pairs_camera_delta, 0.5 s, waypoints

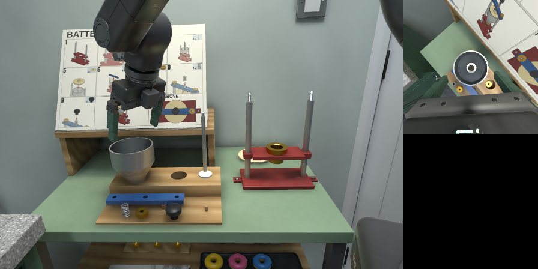R -157 -16 625, -24 81 54, 63 -30 72, 110. Camera 392, -4 -93 -36

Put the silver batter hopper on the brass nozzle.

position x=-18 y=+56 z=+39 rotation rx=+0.3 ry=-1.2 rz=-0.2
